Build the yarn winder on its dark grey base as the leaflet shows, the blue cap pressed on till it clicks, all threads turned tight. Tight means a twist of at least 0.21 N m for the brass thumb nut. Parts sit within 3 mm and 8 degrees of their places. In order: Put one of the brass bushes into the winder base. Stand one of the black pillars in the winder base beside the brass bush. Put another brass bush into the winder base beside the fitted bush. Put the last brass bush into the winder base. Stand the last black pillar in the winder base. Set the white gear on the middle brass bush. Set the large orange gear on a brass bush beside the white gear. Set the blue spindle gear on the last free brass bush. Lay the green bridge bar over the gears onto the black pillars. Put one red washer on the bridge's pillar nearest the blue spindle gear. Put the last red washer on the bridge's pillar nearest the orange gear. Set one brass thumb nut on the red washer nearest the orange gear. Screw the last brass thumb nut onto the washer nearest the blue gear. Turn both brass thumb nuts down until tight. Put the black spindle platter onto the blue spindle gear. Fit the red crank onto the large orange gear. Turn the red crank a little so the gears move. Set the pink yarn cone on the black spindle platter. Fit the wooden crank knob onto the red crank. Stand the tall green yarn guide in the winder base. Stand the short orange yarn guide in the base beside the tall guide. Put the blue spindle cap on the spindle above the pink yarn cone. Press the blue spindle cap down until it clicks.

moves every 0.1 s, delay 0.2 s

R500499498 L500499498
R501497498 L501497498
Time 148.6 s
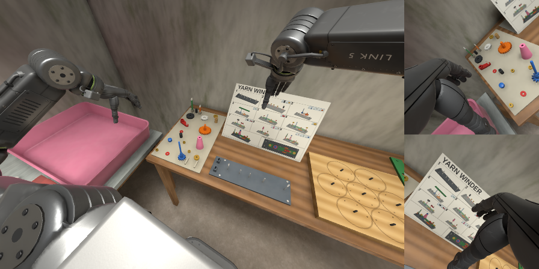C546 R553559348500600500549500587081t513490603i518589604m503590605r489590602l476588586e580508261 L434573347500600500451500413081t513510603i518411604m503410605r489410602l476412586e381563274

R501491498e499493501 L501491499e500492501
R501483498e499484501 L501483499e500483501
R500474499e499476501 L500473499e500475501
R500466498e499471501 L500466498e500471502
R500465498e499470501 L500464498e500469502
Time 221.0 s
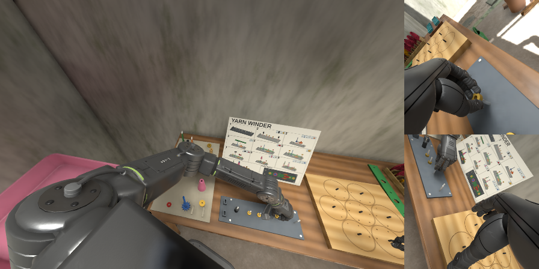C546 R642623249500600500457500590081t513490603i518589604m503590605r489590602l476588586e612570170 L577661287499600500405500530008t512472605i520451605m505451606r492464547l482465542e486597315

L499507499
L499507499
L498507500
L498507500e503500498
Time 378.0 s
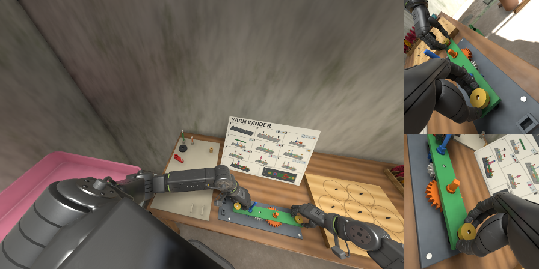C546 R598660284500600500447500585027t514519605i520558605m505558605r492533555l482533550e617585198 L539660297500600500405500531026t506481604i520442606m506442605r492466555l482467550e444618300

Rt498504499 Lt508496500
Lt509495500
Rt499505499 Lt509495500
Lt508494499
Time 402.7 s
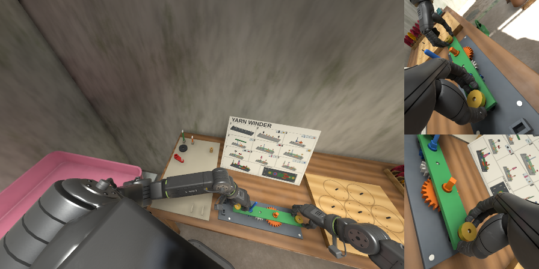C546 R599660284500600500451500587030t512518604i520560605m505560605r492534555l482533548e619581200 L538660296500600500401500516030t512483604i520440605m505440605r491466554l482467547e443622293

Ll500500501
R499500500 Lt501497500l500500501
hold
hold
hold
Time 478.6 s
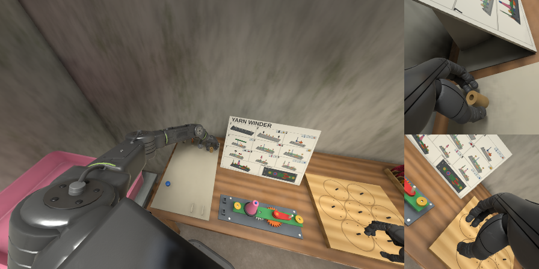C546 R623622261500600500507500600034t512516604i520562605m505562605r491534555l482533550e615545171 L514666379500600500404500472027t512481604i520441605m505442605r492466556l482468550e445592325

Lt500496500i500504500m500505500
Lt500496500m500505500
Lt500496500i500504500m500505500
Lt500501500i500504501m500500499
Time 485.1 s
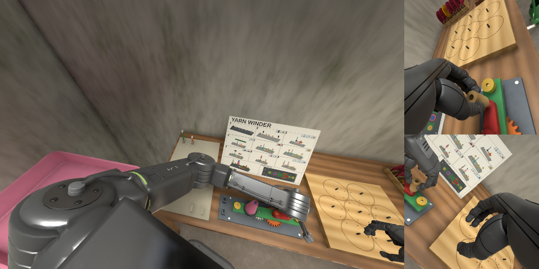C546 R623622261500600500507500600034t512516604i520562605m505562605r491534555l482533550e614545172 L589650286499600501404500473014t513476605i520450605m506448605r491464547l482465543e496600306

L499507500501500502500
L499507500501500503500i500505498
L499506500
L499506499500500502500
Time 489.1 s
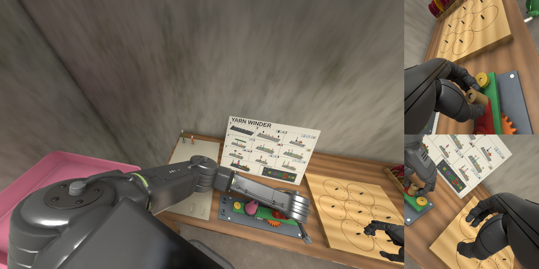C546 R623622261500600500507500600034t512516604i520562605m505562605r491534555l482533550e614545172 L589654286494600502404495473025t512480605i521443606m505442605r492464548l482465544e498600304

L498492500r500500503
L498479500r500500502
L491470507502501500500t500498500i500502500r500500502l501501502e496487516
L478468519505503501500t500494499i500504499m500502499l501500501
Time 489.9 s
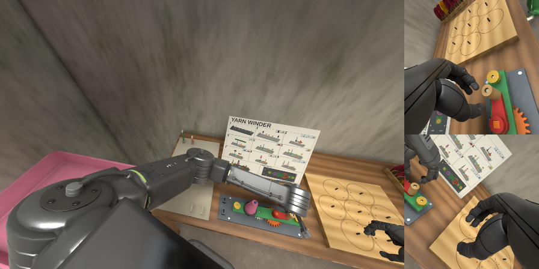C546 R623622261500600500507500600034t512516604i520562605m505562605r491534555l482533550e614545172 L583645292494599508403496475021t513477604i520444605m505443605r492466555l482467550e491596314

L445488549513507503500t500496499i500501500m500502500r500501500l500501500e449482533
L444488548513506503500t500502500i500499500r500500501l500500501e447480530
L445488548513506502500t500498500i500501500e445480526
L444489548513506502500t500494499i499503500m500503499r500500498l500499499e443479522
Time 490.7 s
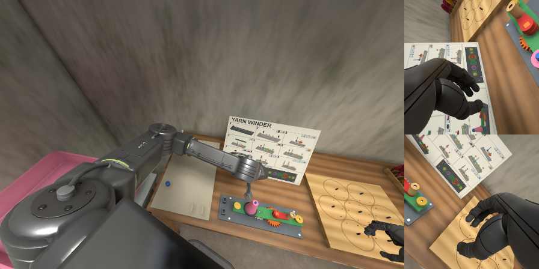C546 R623622261500600500507500600034t512516604i520562605m505562605r491534555l482533550e614545171 L550637322493593535401497488008t513468602i519449604m505448604r492466554l482467549e457584330

L444495549513506501500
L444496549514506501500e442478495
L444498549513506500500
L444499549513506500500
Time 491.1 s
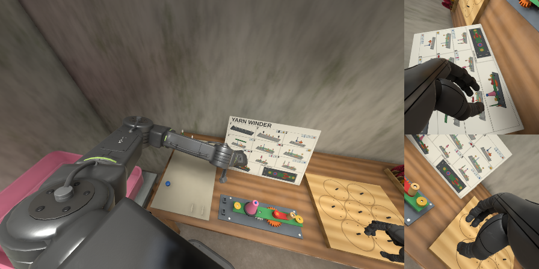C546 R623622261500600500507500600034t512516604i520562605m505562605r491534555l482533550e614545171 L533634338495587549400498494018t513476605i520445606m505445605r492466556l482467550e438579330

L444501549513507499500
L444502549513507499500
L444503549514507499500
L443505549514506499500
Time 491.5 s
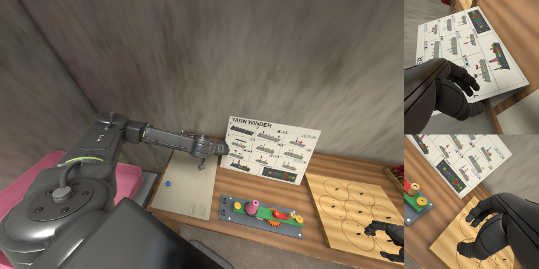C546 R623622261500600500507500600034t512516604i520562605m505562605r491534555l482533550e615545171 L517634354500580561400499501019t513476605i520445606m505445605r492466556l482467550e421573326

L444505549513506499500
L444506549513506499500
L444506549513506498500
L444507549513506498500
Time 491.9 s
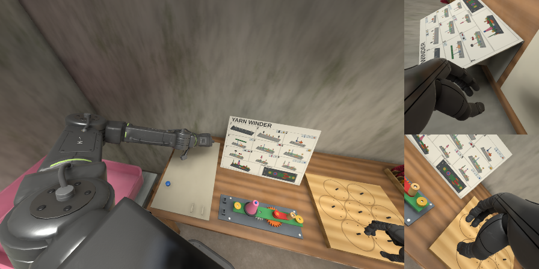C546 R623622261500600500507500600034t512516604i520562605m505562605r491534555l482533550e615545172 L500635370505570571400499508019t513476605i520445606m505445605r492466556l482467550e410570319

L444507549513506498500
L444507548513507498500
L448508544512506498500
L456510536510505498500
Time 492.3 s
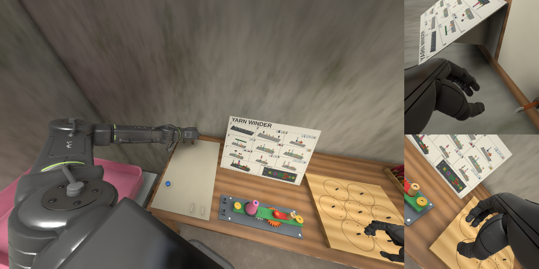C546 R623622261500600500507500600034t512516604i520562605m505562605r491534555l482533550e615545171 L483637386512559580401500515019t513476605i520445606m505445605r492466556l482467550e405574314

L468509526507503499500
L481505514505501499500
L491502506
hold
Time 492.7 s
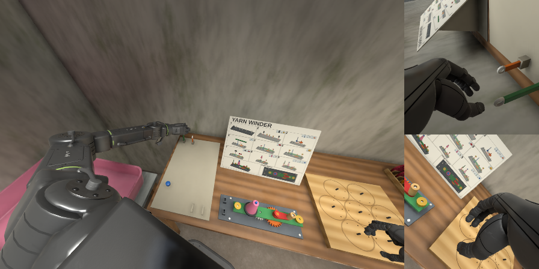C546 R623622261500600500507500600034t512516604i520562605m505562605r491534555l482533550e615545171 L470640397518551584402500521019t513476605i520445606m505445605r492466556l482467550e406581311

hold
L500499499500500500500
hold
hold
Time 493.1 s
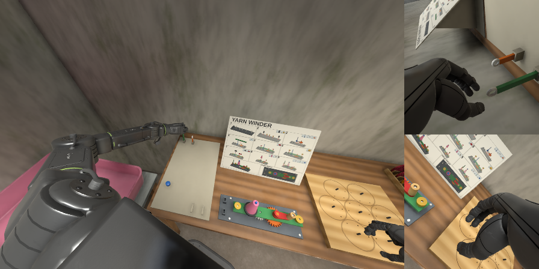C546 R623622261500600500507500600034t512516604i520562605m505562605r491534555l482533550e615545172 L469640399518550585402500520019t513476605i520445606m505445605r492466556l482467550e406582311

hold
L500509499
L501519499
L501532499
L501540499
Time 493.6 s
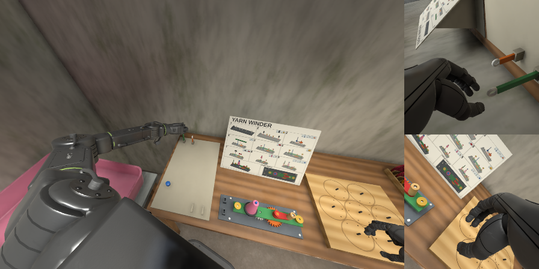C546 R623622261500600500507500600034t512516604i520562605m505562605r491534555l482533550e615545172 L469641399518550585402500521019t513476605i520445606m505445605r492466556l482467550e407583311

L500542499
L500537499
L500526498
hold
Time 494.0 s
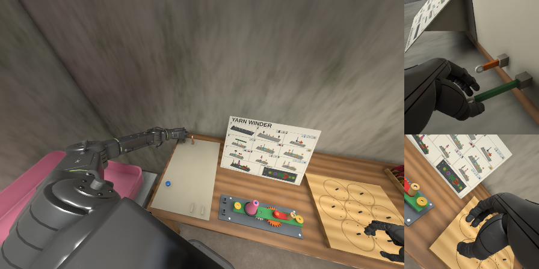C546 R623622261500600500507500600034t512516604i520562605m505562605r491534555l482533550e615545171 L470653399518550585402500521019t513476605i520445606m505445605r492466556l482467550e413592310

hold
Lt500496500i500504500m500503500
Lt500494500i500506500m500505500
Li500507500m500505500
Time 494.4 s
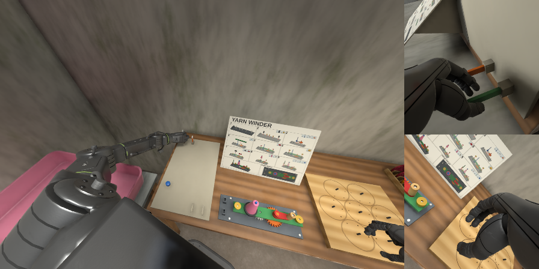C546 R623622261500600500507500600034t512516604i520562605m505562605r491534555l482533550e615545171 L470658398518550585402500521019t513476605i520445606m505445605r492466556l482467550e414595310

Lt500495500i500507500m500505500
Lt500495500i500507500m500505500
Lt500495500i500506499m500505500
Lt500500499i499502499m500505500
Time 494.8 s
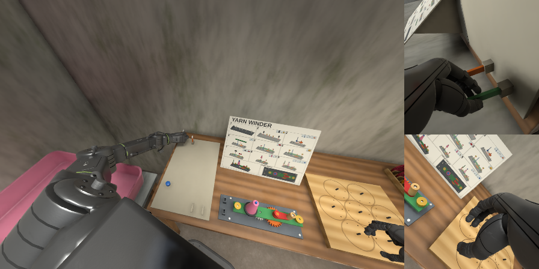C546 R623622261500600500507500600034t512516604i520562605m505562605r491534555l482533550e615545171 L470658398518550585402500521005t513470605i520453606m505451605r492466556l482467550e414595310

Lt500495498i499505498m500501499r500500499
Lt501489496i498506498m500502498r500500498l500500499
Lt501485496i498507498m500503498r500500497l501500498
Lm500504498
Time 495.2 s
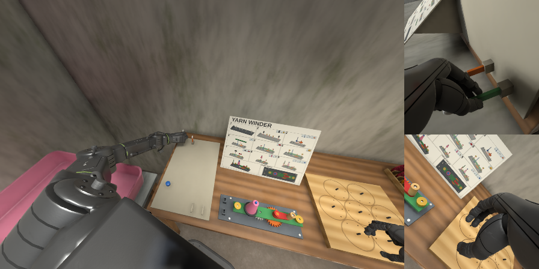C546 R623622261500600500507500600034t512516604i520562605m505562605r491534555l482533550e615545171 L470658398518550585402500520003t513470605i521455606m505454605r492466555l482467550e414595310

Lt501488496i498508497r500500498l501500498
Lr500500498l500500498
Lr500500498l500500498
hold
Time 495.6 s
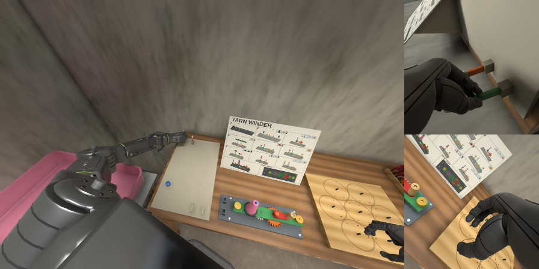C546 R623622261500600500507500600034t512516604i520562605m505562605r491534555l482533550e615545171 L470658398518550585402500520002t512468605i521455606m506453605r492466553l483467548e414595310

Lr500500498l500500498
hold
L499497499
L499487499r500499498l500499498
L499473499
L500455498
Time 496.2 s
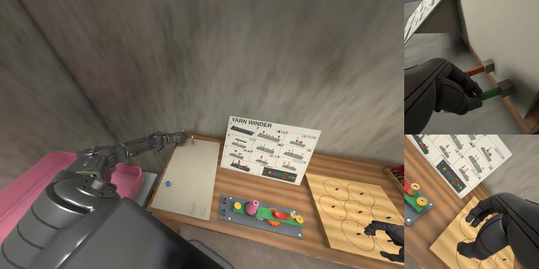C546 R623622261500600500507500600034t512516604i520562605m505562605r491534555l482533550e615545171 L470657398518550585402500520002t513468605i521455606m506454605r492466549l482467544e414594310

L503445493
L512453477498501498500t502488496r499499499l500499499
L522469460496501495500
L530485446494501493500
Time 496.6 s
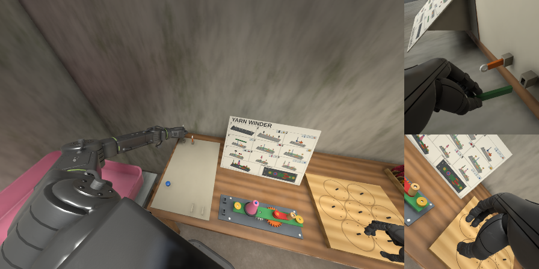C546 R623622261500600500507500600034t512516604i520562605m505562605r491534555l482533550e615545171 L471643397518550585402500520002t512468605i521455606m506453605r492465548l482466543e406584310

L533494440494501492500
L534499437494501492500
L534501437494501491500
L534502437494501491500
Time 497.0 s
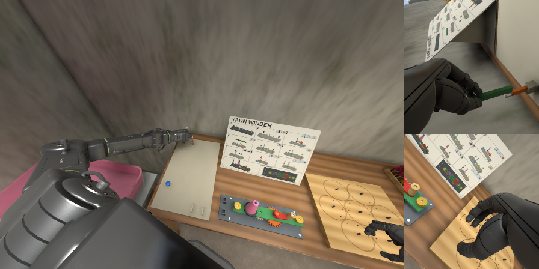C546 R623622261500600500507500600034t512516604i520562605m505562605r491534555l482533550e615545172 L480640380522554581403509521002t512468605i521455606m506453605r491465547l482465542e400583304

L534503437494501492500
L534503437494501492500
L535504437494501492500
L535504438494501491500
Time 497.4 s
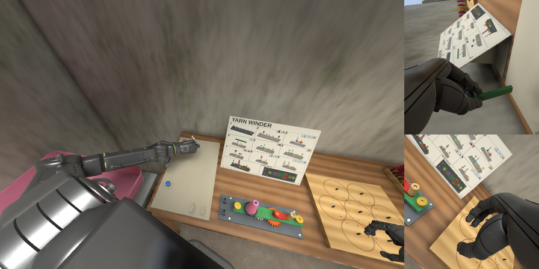C546 R623622261500600500507500600034t512516604i520562605m505562605r491534555l482533550e615545172 L492641360527557577404519520002t512468605i521455606m506453605r491465547l482465542e399591295

L534505438494501491500
L534506438494501492500
L534507437494501492500t503488496i498507498m499505497r500499500
L534508437494501492500
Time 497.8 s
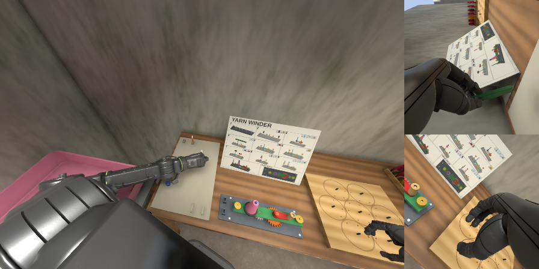C546 R623622261500600500507500600034t512516604i520562605m505562605r491534555l482533550e615545172 L503643341533559574406528520002t512468605i521455606m506453605r491465547l482465542e401602284

L534509437494501492500
L534509438493501491500
L533510441494501491500
L526515451495501493500
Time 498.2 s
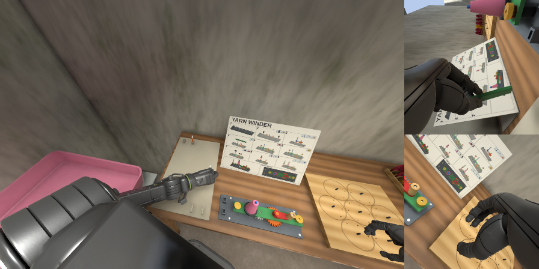C546 R623622261500600500507500600034t512516604i520562605m505562605r491534555l482533550e615545172 L514646321539561569409537518002t513469605i521455606m505454605r491464547l482465542e407612270

L518520465
L510517480498501498500
hold
L501504497
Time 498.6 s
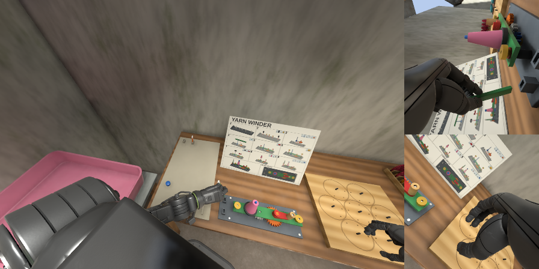C546 R623622261500600500507500600034t512516604i520562605m505562605r491534555l482533550e615545172 L521651309543561567412543517002t513469605i521455606m505454605r491464547l482465542e414618258

hold
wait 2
L499500500500500499500
L498501501497500497500
L497503501495500494500
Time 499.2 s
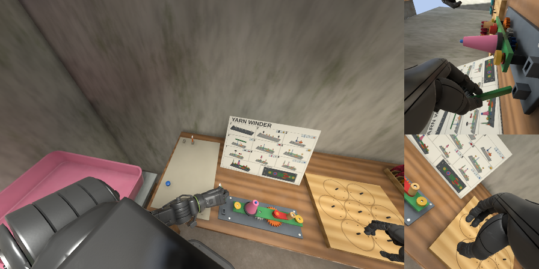C546 R623622261500600500507500600034t512516604i520562605m505562605r491534555l482533550e615545172 L522652308543561566412544517002t513469605i521455606m505454605r491464547l482465542e414618258

L497504501
L497504501
L498503501
L498501502
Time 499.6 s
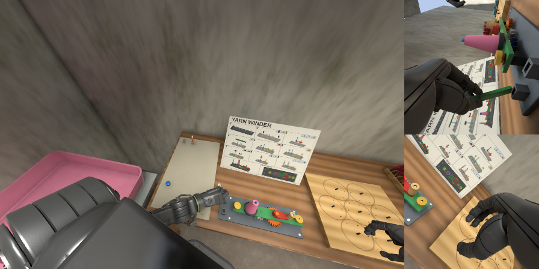C546 R623622261500600500507500600034t512516604i520562605m505562605r491534555l482533550e615545172 L521653308546562563414549515002t513469605i521455606m505454605r491464547l482465542e414618257

L498500502
L497500503
hold
L497501502
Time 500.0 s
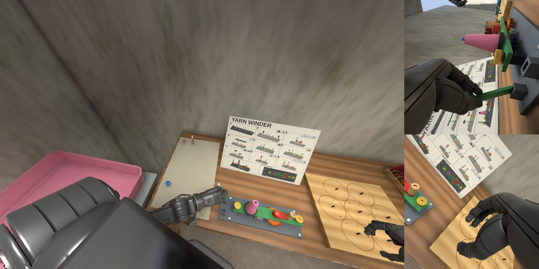C546 R623622261500600500507500600034t512516604i520562605m505562605r491534555l482533550e615545172 L521654309547562563414549515002t513469605i521455606m505454605r491464547l482465542e414618258

L498500501501500502500
L500500500503499504500
L502499498506499507500t502488496m500504499
L504498496508498510500
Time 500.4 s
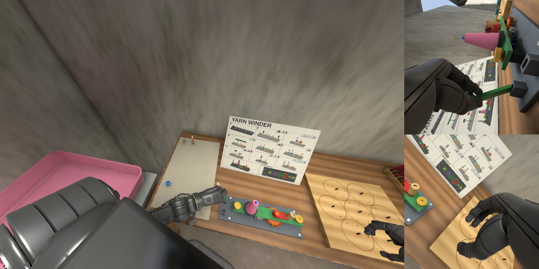C546 R623622261500600500507500600034t512516604i520562605m505562605r491534555l482533550e615545172 L520654309546562563414548515002t513469605i521455606m505454605r491464547l482465542e414618258

L505499495509498512500
L506499494509498512500e508504500
L507499494509498512500e508504501
L506499494509499511500e509505500
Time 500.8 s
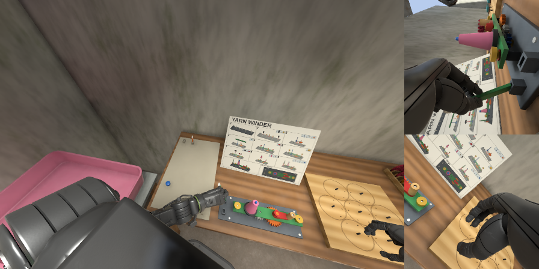C546 R623622261500600500507500600034t512516604i520562605m505562605r491534555l482533550e615545172 L522654308538561569409538517002t513469605i521455606m505454605r491464547l482465542e416620257

L506500494509499511500e510505498
L506501494508499511500e510506497
L506501494508499511500
L506502494508500510500
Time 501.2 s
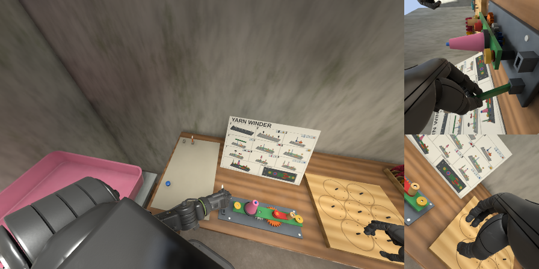C546 R623622261500600500507500600034t512516604i520562605m505562605r491534555l482533550e615545172 L524654307530558576405524519002t513469605i521455606m505454605r491464547l482465542e419621256

L505503494507500509500
L504502496505500506500
hold
L500500499
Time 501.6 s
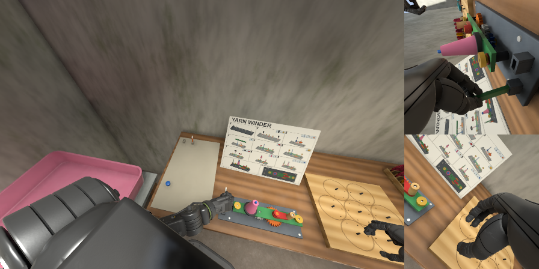C546 R623622261500600500507500600034t512516604i520562605m505562605r491534555l482533550e615545172 L526654305524555580403512520002t513469605i521455606m505454605r491464547l482465542e422623255

hold
hold
L499501499
L499503499500500501500
L499505498
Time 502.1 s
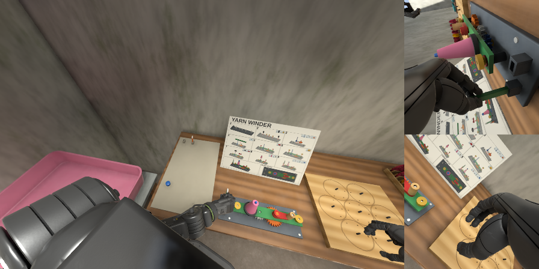C546 R623622261500600500507500600034t512516604i520562605m505562605r491534555l482533550e615545172 L526654305522554581403510520002t513469605i521455606m505454606r491464547l482465542e423623255

L499506499
L499507499
L499507499
L499506499
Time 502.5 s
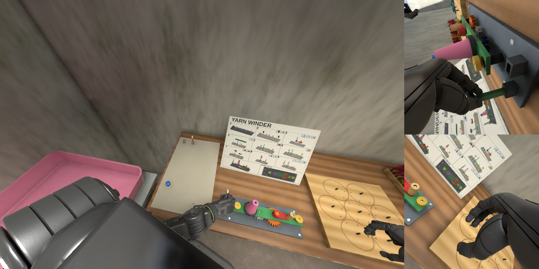C546 R623622261500600500507500600034t512516604i520562605m505562605r491534555l482533550e615545172 L526656304522554581402509520002t513469605i521455606m505454606r491464547l482465542e423623254

L499504500
hold
hold
hold
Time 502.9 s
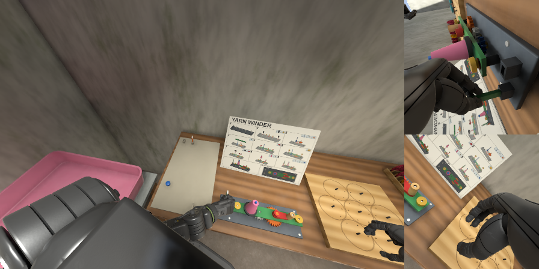C546 R623622261500600500507500600034t512516604i520562605m505562605r491534555l482533550e615545172 L526658304522554581402509520002t512468605i521455606m505454606r491464547l482465542e424623254

Lt501494498i499503499m500502499
Lt501500500i500499500m500501500
Lt500501500m500499500
L499501500t500501500i500498500m500498500
Lt500502500i500498500m500497500
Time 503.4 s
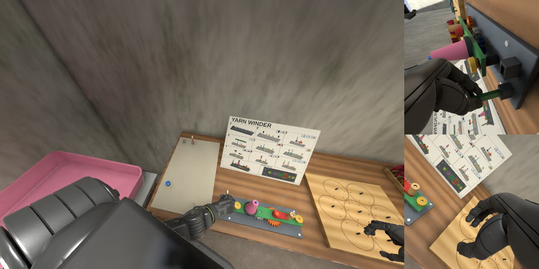C546 R623622261500600500507500600034t512516604i520562605m505562605r491534555l482533550e615545172 L526658304522554581402509520004t512470605i521454606m506453606r491464547l482465542e424623254

Lt500503500i499497500m500497500
Lt501505500i499491500m500495500r500500501l500501503
Lt501503499i499494499r500502505l500501502
Lm500498499r500501504l501502505
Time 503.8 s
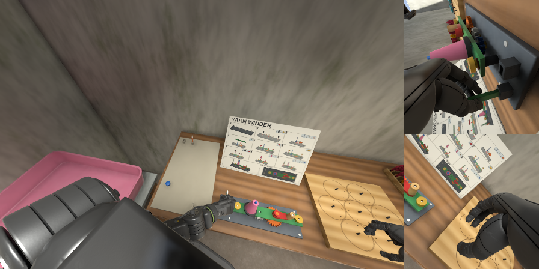C546 R623622261500600500507500600034t512516604i520562605m505562605r491534555l482533550e615545172 L526658304522554581402509520011t512473605i520450606m506449606r491464547l482465543e424623254

Ll500501502
L498492500i500501500r500501503
L498478500l500500501
L498460500t500500501r500501503
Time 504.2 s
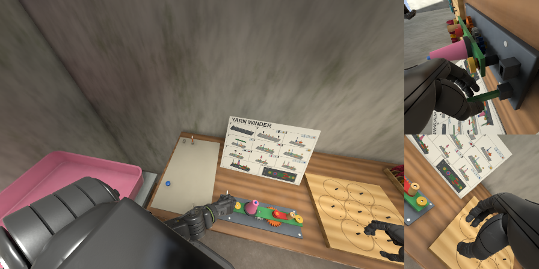C546 R623622261500600500507500600034t512516604i520562605m505562605r491534555l482533550e615545172 L526658304522554581402509520015t513474604i519447605m506447605r491466552l481467546e424623254

L499443500
L494442511501500500500t500502501i500497500m500498501l501500501
L486454529t500502500r500500501l501500501
L477473547502500501500l500500501
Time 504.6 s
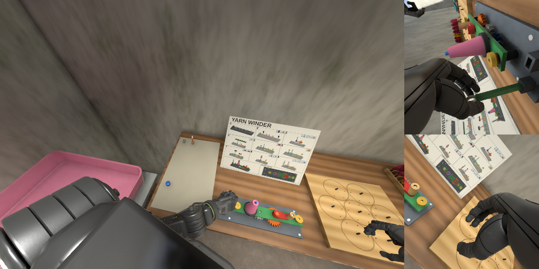C546 R623622261500600500507500600034t512516604i520562605m505562605r491534555l482533550e615545172 L526644305522554581402509520016t513475605i520447606m506447605r491467555l482467548e421623260

L471489560l500500502
L468498567502500502500
L467503569
L466505570502500502500
